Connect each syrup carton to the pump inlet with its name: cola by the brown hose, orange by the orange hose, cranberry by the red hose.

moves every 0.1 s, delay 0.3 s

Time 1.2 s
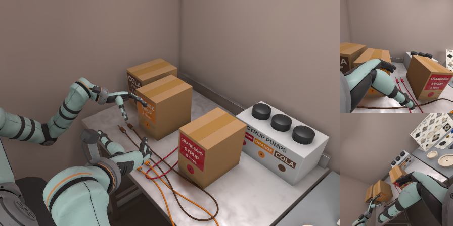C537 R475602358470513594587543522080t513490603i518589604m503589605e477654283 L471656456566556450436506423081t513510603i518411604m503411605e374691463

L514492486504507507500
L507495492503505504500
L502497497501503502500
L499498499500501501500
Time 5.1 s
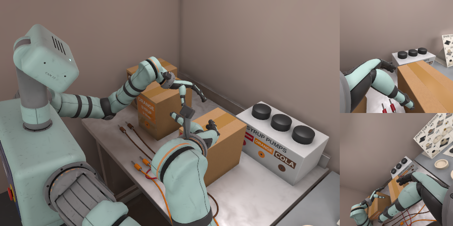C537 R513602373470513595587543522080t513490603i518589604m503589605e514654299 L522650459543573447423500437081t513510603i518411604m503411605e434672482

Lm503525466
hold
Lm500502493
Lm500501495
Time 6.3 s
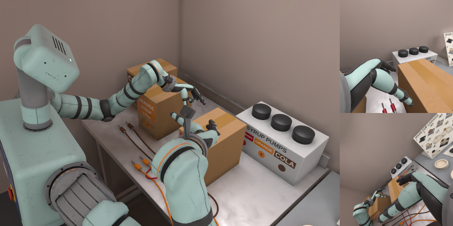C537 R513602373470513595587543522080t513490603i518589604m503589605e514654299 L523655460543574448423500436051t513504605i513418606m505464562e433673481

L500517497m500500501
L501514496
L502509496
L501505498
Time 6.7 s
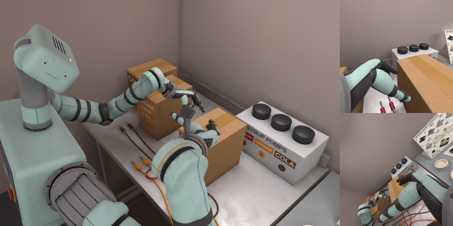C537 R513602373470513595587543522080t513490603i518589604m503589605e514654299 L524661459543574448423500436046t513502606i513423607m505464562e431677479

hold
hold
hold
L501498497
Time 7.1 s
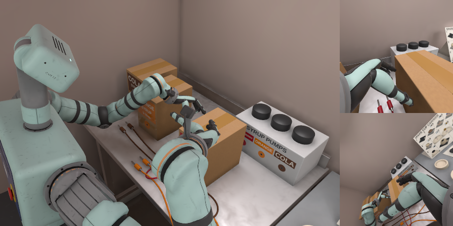C537 R513602373470513595587543522080t513490603i518589604m503589605e514654299 L525666458543574448423500436054t513506605i513416606m505464562e430680478

L504498493
L507498490
L508498488
L511499484500500500500e511492496
L517500477e513487498
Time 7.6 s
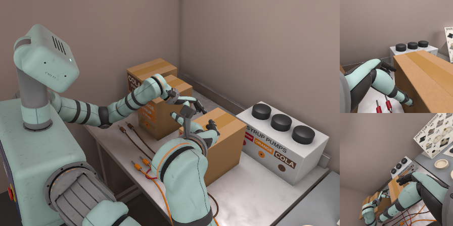C537 R513602374470513595587543522080t513490603i518589604m503589605e514654299 L527666456543574448423500436054t513506605i513416606m505464562e431679477

L522501471t507498502e515488494
L524501467t510494503i504506502m500500499e516488492
L523500466t511489504i504511503m500500497e516485495
L520500469t512484504i504517504e515483496
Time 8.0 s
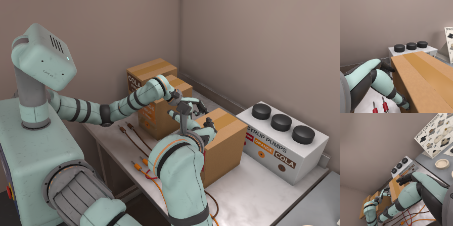C537 R512601375470514594588543522080t513490603i518589604m503589605e514654299 L530665453544574449424500435055t503507603i509414604m505464562e435676476

L519499471t512481504i504520504m500500497e515483495
L518499472t512486503i504515503m500500497e516481494
L519499471t513491503i504511502e516480492
L519498471t512497502i503507501m500500497e516480490
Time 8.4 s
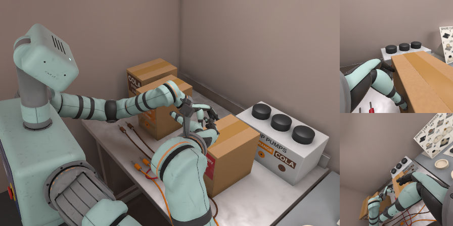C537 R513602374470513595587543522080t513490603i518589604m503589605e514654299 L539666443543574449423500436052t500504603i509416605m505464560e441669475

L519498470t513501502i503503501e516481488
L519498470t514504502i503501501m500500497e516484483
L519498470t515506501i503499500m500499498e516488478
L519498470t515506502i503498500m500499500
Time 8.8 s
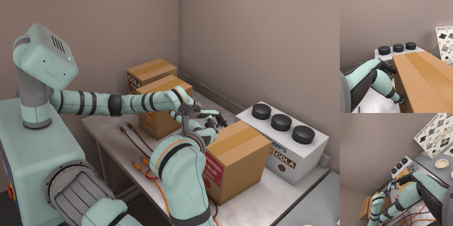C537 R513602375470513594588543522080t513490603i518589604m503589605e514654299 L546666435543574449423500436039t498494604i510422606m505463557e447661473

L519498471t516504502i503499500m500500502
L519498471
L519499470t516500502i503499500
L519499469t516498503i503500500m500500499e513481472
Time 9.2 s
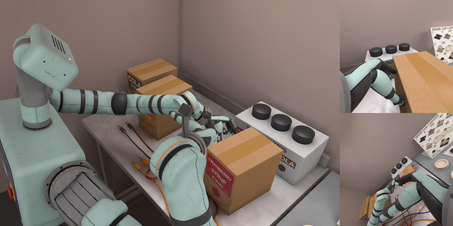C537 R513602374470513594588543522080t513490603i518589604m503589605e514654299 L553666426543574449423500436042t496498603i510423607m505463554e453655466

L519498470t516499503e513476472
L518498473t516500503i502498500e511476470
L514498478t516501503i502496500e508481473
L508498484m500500501e505487482
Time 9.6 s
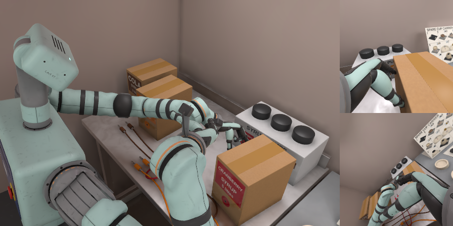C537 R513602374470513595588543522080t513490603i518589604m503589605e514654299 L561666416542575449423500436043t496499603i510424607m505463556e458649456

L500498494e501494500
L493497502t517497503i503500500e498498516
L489491508t516497503i502502500m500499499e497498521
L488483510t514507500i501493498m500500505e497496519
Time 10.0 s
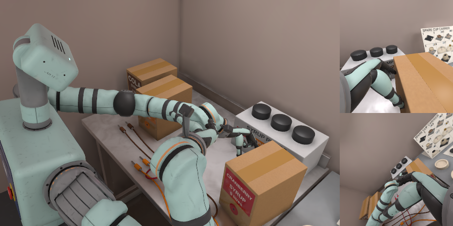C537 R513602374470513595588543522080t513490603i518589604m503589605e514654299 L566666410542575449423500437044t495500603i510424607m505463555e462641448

L490472509t510510499
L493467507t506509499i500493499m500500505
L495476503t501503500m500500503
hold
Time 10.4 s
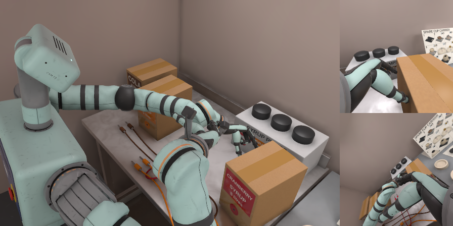C537 R514602373470513595587543522080t513490603i518589604m503589605e514654299 L563662412543574448423501436043t510499606i513423607m505463556e460640456

Lt498499500
hold
Lt499500500
Ri499500500m500494500
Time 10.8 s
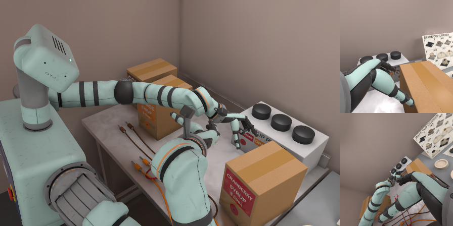C537 R513602373470513595587543522080t513490603i518589604m503589605e514654299 L561654414543574448423500436055t514506605i513415605m505463562e460636458

Ri497500500m500472495
Ri496500500m501453477
Ri496500500m502456463
Rm503475466
hold
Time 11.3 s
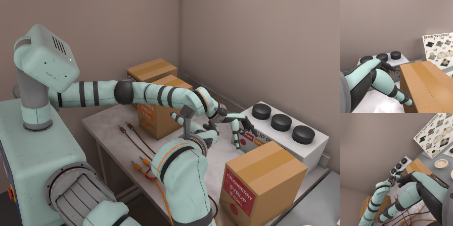C537 R513602374470513595587543522078t513490603i516589604m503572604e514654299 L561654414543574448423500436054t513506605i513416605m505463562e460636458

Rm500498493
Rm500499495
L499497502
L500494510
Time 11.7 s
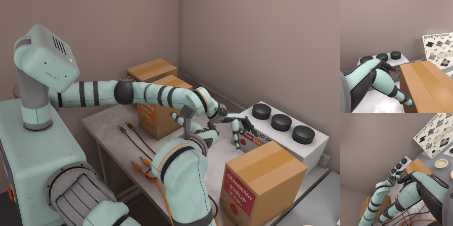C537 R513602373470513595587543522060t513490603i513588604m505537567e514654299 L561654414543574448423500436054t513506605i513416605m505463562e460636458

L500491520
L500486531
L501482539499500500500
L501480541
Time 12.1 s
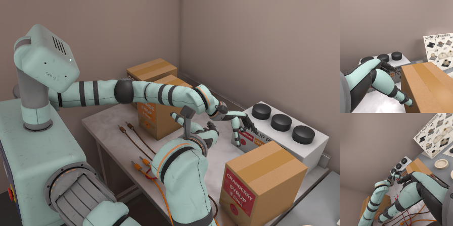C537 R513602373470513595587543522060t513489603i513588604m505536563e514654299 L562652417543574448423500436054t513506605i513416605m505463562e460636459

L501480539
L500482533
L499485527
L499489520
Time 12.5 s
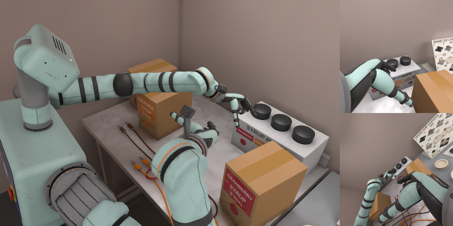C537 R513602374470513595587543522060t513489603i513588604m505536563e514654299 L563645434543573448423499436054t513506605i513416605m505463562e458633466

L499492514
L498495507
hold
hold
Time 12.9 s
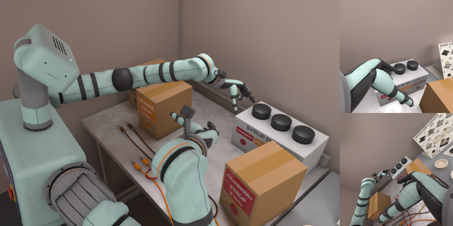C537 R513602373470513595587543522060t513489603i513588604m505536563e514654299 L564640445543573447423499436054t513506605i513416605m505463562e457630469

hold
R498498501
R496499503501498502500
R492499508502496506500e500502501
R488499513503493511500e499500498
R483499516505490516500e500502501
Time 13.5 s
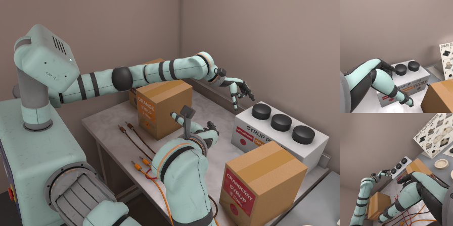C537 R513602374470513595587543522060t513489603i513588604m505536563e514654299 L564640446543573448423499436054t513506605i513416605m505463562e456629469

R479499519506487522500e501505503
R475497521506484529500e501504503
R472494521506482538500e501505504
R471490520506481546500e500506504
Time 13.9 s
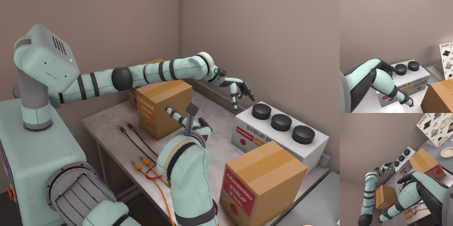C537 R508602379459503591577555533060t513489603i513588604m505536563e515654299 L564640446543573448423499436054t513506605i513416605m505463562e456630469

R474486518503481554500e501507504
R481483516500480563500e500507505
R491482516496480571500e500508505
R504483518491479577500e500508505
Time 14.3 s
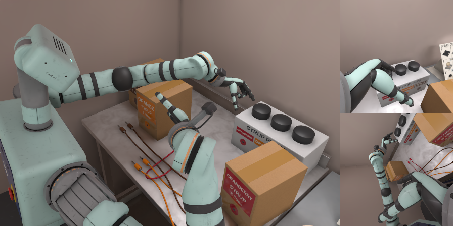C537 R497599387446467577526581553060t513489603i513588604m505536563e515655301 L564640446543573448423499436054t513506605i513416605m505463562e456629469

R518489521486479582500e500509506
R529500527481479586500e500509506
R537516532478480589500e499509505
R541533536475482589500
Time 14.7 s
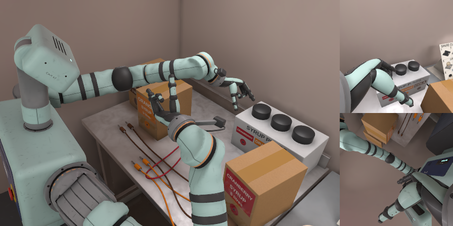C537 R495591395482430569429558541060t513489603i513588604m505536563e516657303 L564640446543573448423499436054t513506605i513416605m505463562e456629469

R538551538474484588500
R530566537473488585500
R520578533472491581500
R507584525471494575500
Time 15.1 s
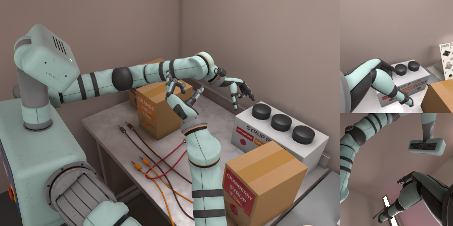C537 R512599409532472591417446513060t513489603i513588604m505536563e516660305 L564640446543573448423499436054t513506605i513416605m505463562e456629469

R496584516471498568500
R487579508471501560500 L498498500
R480571501473502551500
R478559496476502542500
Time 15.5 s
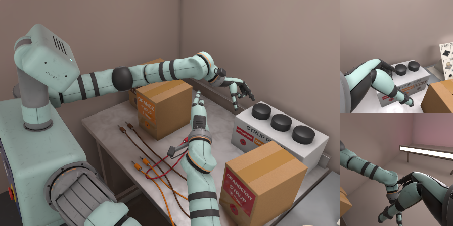C537 R521634423506542591516410540060t513489603i513588604m505536563e515664307 L564640446543573448423499436054t513506605i513416605m505463562e456629469

R479547494479502533500
R482534493483502524500
R486522494488502515500
R492510497493501508500
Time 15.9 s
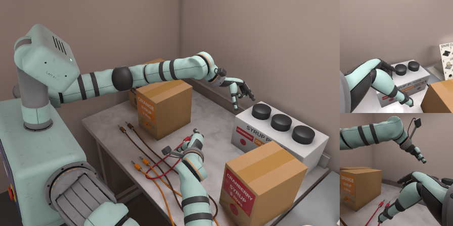C537 R513667424463561570570468564060t513489603i513588604m505536563e514667307 L564640446543573448423499436054t513506605i513416605m505463562e456629469

hold
hold
hold
hold
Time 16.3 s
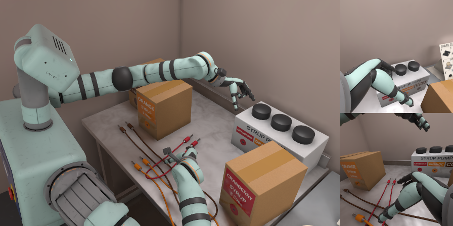C537 R507678421449562560576500565060t513489603i513588604m505536563e514666307 L564640446543573448423499436054t513506605i513416605m505463562e456629469

R498498500
R497497500
hold
hold
R497499501i500499500
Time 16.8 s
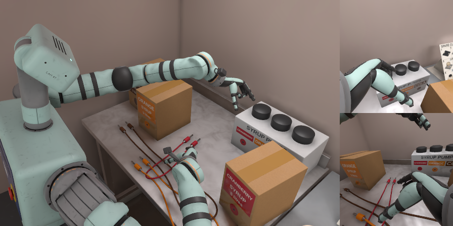C537 R507678421448562559576500565060t513489603i513588604m505536563e514665307 L564640446543573448423499436054t513506605i513416605m505463562e456629469

R490506503500498502500t500506501i500494501
R483514506501495504500t500511501i500489501
R477523515501494505500t500512501i500490500
R472528523501495505500t500513500
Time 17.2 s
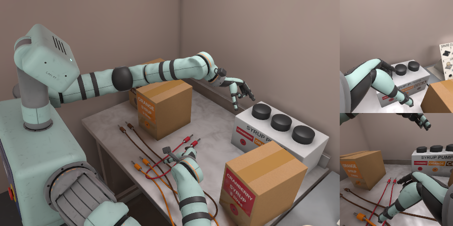C537 R506678421448562559575500566059t513490603i513586605m505536563e514665307 L564640446543573448423499436054t513506605i513416605m505463562e456629469

R463525519500498501500t500512500i500493499
R457517509499502497500t500512500i500490500
R460511499499505496500t500512500i500489500
R467508493499505495500t500503500i500497500
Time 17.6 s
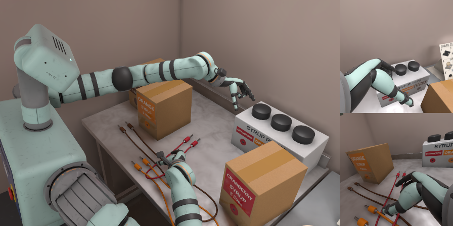C537 R495689428439557556570505571038t513504605i513574606m505536563e512675313 L564640446543573448423499436054t513506605i513416605m505463562e456629469

R478508494500504496500t501515497i501486497m500500498
R487509498500502498500t499500500i500497500m500501500
R493506501t500499500i500499500
R497503501t501509498i501490498m500500499
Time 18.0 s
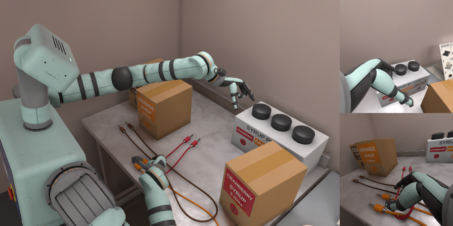C537 R480695428447561559574501567023t513515605i513564606m505536562e499690317 L564639446543573448423500436054t513506605i513416605m505463562e456629469

R498500500500501500500t500500501i499501500m500500501
R499499500
Rt499495501i499507501m500500501
hold
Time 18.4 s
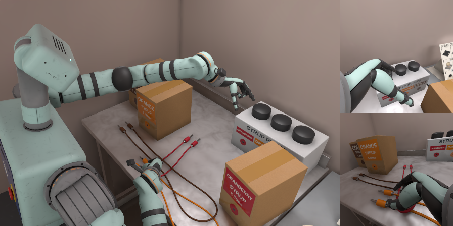C537 R478698428448562559575500566012t513522603i514555604m505537562e494694317 L564640446543573448423499436054t513506605i513416605m505463562e457629469

R498500500
R493506501499499499500
R487513502499498499500
R487515505
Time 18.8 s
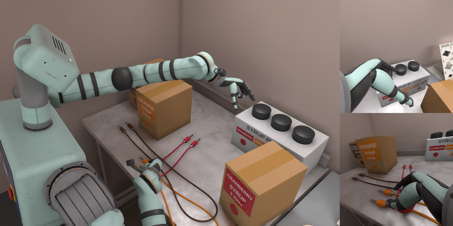C537 R478698428449562560576500565018t513518605i513561605m505537563e494694317 L564640446543573448423499436054t513506605i513416605m505463562e457629469

R488514509
R490512509
R492509508
R494506505
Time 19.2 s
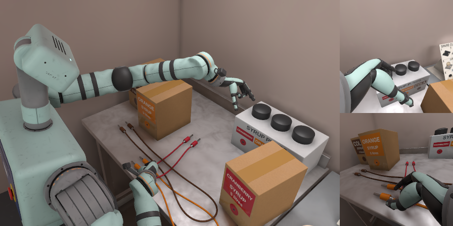C537 R473703430448562558575500567018t513518604i513561605m505537563e490696317 L564640446543573448423499436054t513506605i513416605m505463562e457629469

R496503503
hold
hold
Rt499503500i500498500
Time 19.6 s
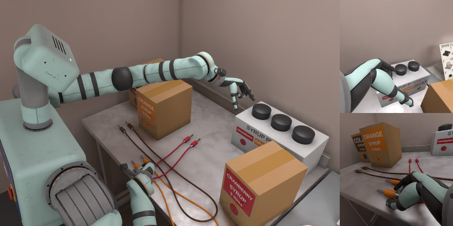C537 R471708433448563558575500567018t513518604i513561605m505537563e486699320 L564640446543573448423499436054t513506605i513416605m505463562e457629469

Rt499505500i500496500
hold
Rt499505500i500496500
Rt499505500i500496500
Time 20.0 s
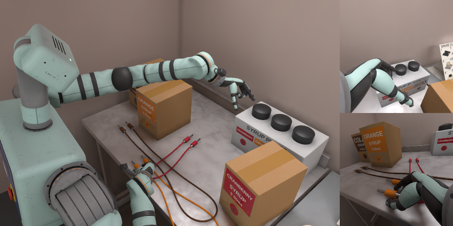C537 R471708433448563558575500567017t513519605i513560605m505537563e486700320 L564640446543573448423499436054t513506605i513416605m505463562e457629469

R499498500i500496500
Rt499504500i500495500
Rt499505500i500495500
R498498501t500501500i500499500
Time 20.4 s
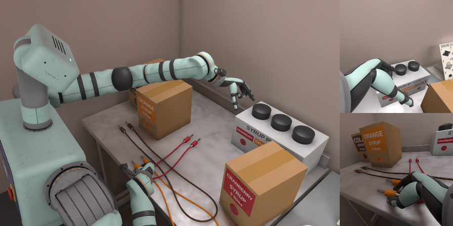C537 R471708433448563558575500567009t514524605i513556605m505537563e486700320 L564640446543573448423499436054t513506605i513416605m505463562e457629469

Rt500505498i501495498m500500499
R499498500t501510497i502491497m500500497
Rt501507498i501494498
R499498500t500505499i500496499m500500497
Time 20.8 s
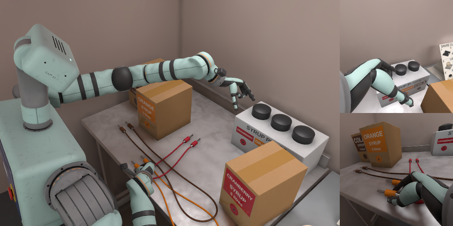C537 R470707433448563558575500567007t513526605i513554606m505537563e486700321 L564640446543573448423499436054t513506605i513416605m505463562e457629469

Rm500500497
hold
R498498500m500500497
R498494500
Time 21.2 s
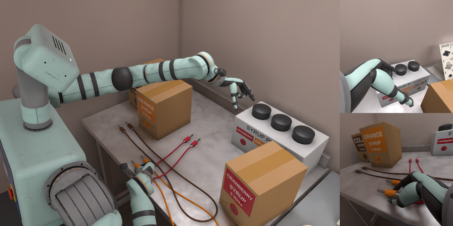C537 R471707433448563558575500567006t513527605i513553605m506537559e486700321 L564640446543573448423499436054t513506605i513416605m505463562e457629469

R499490500
R499485500
R499480500
R499480500
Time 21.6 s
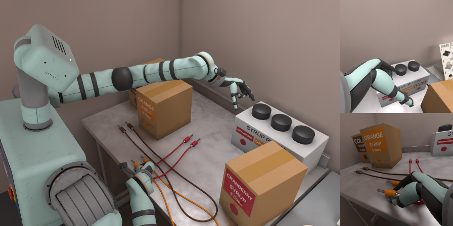C537 R470706433448563558575500566006t513527605i513553605m506537556e486700321 L564640446543573448423499436054t513506605i513416605m505463562e457629469

R499484500
R499489501
R499494501
hold
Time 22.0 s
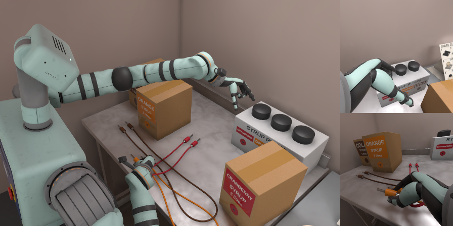C537 R471699433448563558575500566006t513527605i513553605m506537556e488699323 L564640446543573448423499436054t513506605i513416605m505463562e457629469

hold
hold
hold
hold
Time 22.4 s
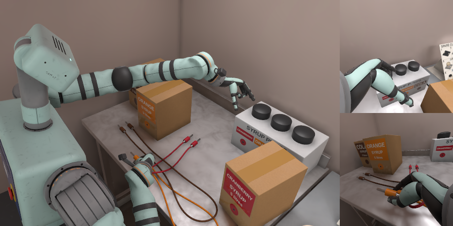C537 R471697433448563558575500567006t513527605i513553605m506537556e489699325 L564640446543573448423499436054t513506605i513416605m505463562e457629469

hold
hold
hold
hold
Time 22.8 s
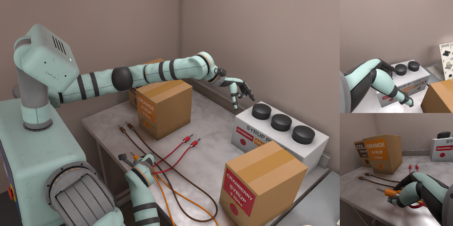C537 R471697433448563558575500567006t513527605i513553605m506537556e489699325 L564640446543573448423499436054t513506605i513416605m505463562e457629469

hold
hold
hold
hold
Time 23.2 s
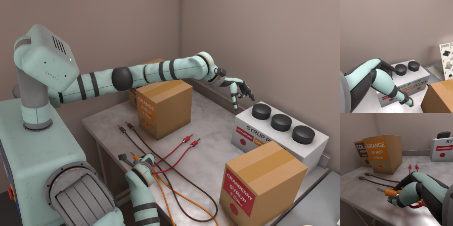C537 R471697433448563558575500567006t513527605i513553605m506537556e489699325 L564640446543573448423499436054t513506605i513416605m505463562e457629469

hold
hold
R507497505500504500500
R517496511499509501500
